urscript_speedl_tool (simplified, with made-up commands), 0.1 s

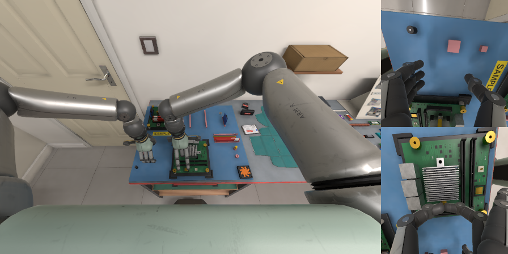R -33 624 295, 12 99 -4, 1 -4 -100, 0, tips 0 -9 130, 23 101 131, 0 6 132, -23 102 129. L -210 638 294, 5 100 0, -2 0 100, 82, tips 0 51 145, 23 -49 146, 0 -49 146, -23 -49 146. Base. Head 0 54. Camera 697, 0 81 58, 100 0 0

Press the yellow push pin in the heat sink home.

right: speedl(in_tool([-0.012, -0.001, 0.014, 0.01, -0.40, -0.01]), a=5)
right: rq_move(255)
right: set_thumb([0.000, 0.000, 0.000])
right: set_index([0.000, -0.010, 0.020])
right: set_middle([0.000, 0.000, 0.000])
right: set_ring([0.000, -0.010, 0.010])
left: speedl(in_tool([-0.003, 0.000, 0.000, 0.00, 0.00, 0.00]), a=5)
left: rq_move(88)
left: set_thumb([0.000, 0.000, 0.000])
left: set_index([0.000, 0.000, 0.000])
left: set_middle([0.000, 0.000, 0.000])
left: set_ring([0.000, 0.000, 0.000])
set_base([0.000, 0.000, 0.00])
set_head([0.00, 0.00])
